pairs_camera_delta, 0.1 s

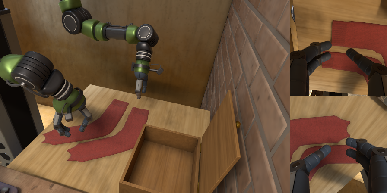R -231 108 650, -8 82 57, -93 15 -34, 27, tips 0 -23 145, 12 21 146, -12 21 146. L -21 -17 857, -7 82 57, -20 55 -81, 28, tips 0 23 146, 12 -21 147, -12 -21 147. Base. Camera 1387, 7 -82 -57

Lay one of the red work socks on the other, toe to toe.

R: position x=-2 y=+19 z=+13 grip=+1 thumb thumb_x=+0 thumb_y=+0 thumb_z=+0 index index_x=+0 index_y=+0 index_z=+0 middle middle_x=+0 middle_y=+0 middle_z=+0 | L: position x=-2 y=+19 z=+13 grip=+1 thumb thumb_x=+0 thumb_y=+0 thumb_z=+0 index index_x=+0 index_y=+0 index_z=+0 middle middle_x=+0 middle_y=+0 middle_z=+0 | base forward=+0 left=+0 turn_left=+0.0
